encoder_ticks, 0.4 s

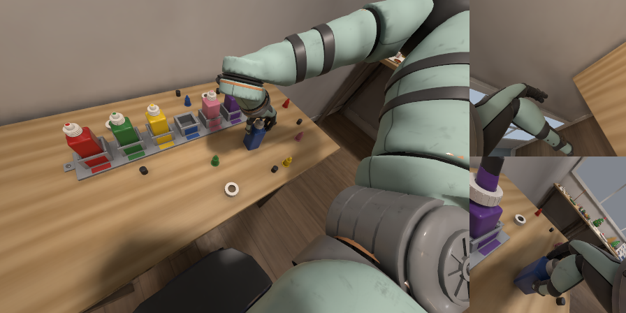R joints 136 82 -121 132 -131 123 -59, 420 -322 72, 0 0 -100, -10 -100 0, 36, tips 13 15 104, 18 63 105, 4 63 105. L joints 117 115 -61 120 131 -112 87, 441 388 284, 0 0 -100, -95 -30 0, 81, tips 13 10 103, 18 -89 104, 3 -90 105. Torso joints 119. Base. Camera 216 -46 407, 38 -41 -83, -53 -83 17
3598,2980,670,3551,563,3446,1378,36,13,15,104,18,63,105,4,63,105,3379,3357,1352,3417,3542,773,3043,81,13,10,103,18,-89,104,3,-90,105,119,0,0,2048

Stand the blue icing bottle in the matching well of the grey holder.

3666,2983,668,3546,569,3480,1294,21,14,35,99,17,51,102,4,53,103,3379,3358,1352,3417,3542,774,3042,81,13,10,103,18,-89,104,3,-90,105,119,0,0,2048
